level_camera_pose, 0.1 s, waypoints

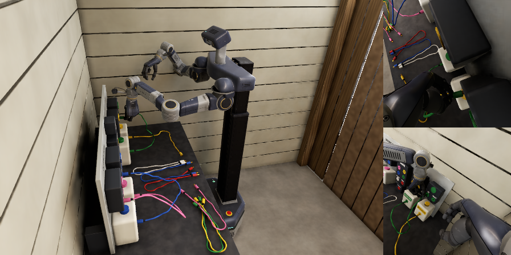R -263 625 1698, -10 96 -26, -84 -22 -49, 24, tips 15 28 124, 23 66 125, 7 67 125, -10 40 66, -21 39 60. L -380 781 1445, -40 76 51, -30 -63 71, 0, tips 14 -42 122, 26 -55 125, 6 -54 124, -10 -43 56, -22 -41 51. Base. Camera 1014, 1 51 86, 100 -2 0
R434656675490596474416478451024t500500500i500500500m500500500r500500500l500500500 L405695611460576551470437571000t500500500i500500500m500500500r500500500l500500500 B500500500

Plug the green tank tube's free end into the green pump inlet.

R433657674491596474416479451024i500499500m500499500r500500499 L400695610457575550471436571000t506466480i494518492m499518489r500501501 B501500500
